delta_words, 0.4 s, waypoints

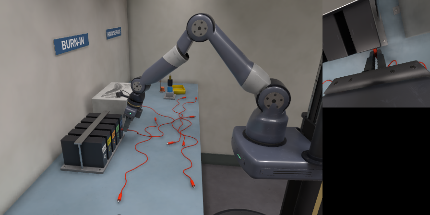R -161 496 996, -34 94 4, 12 1 99, 9. Camera 557, 0 37 93, 100 -1 0

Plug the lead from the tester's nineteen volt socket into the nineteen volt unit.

R left 15 up 1 away 2 tipleft 2 close 9
